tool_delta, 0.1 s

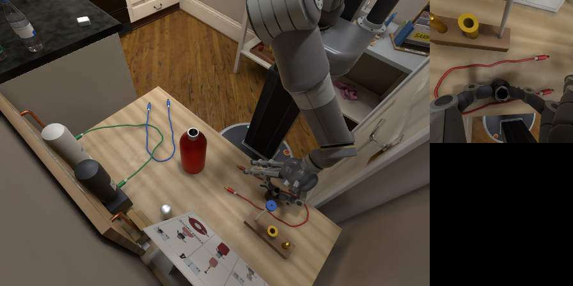R 270 739 274, -35 93 -15, -74 -17 65, 29, tips 0 -29 158, 30 124 158, 0 23 159, -30 124 157. Camera 792, 7 84 54, 100 -8 0

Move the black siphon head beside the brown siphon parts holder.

R500500500500500500481t500506497i500493506m500492496r500494505
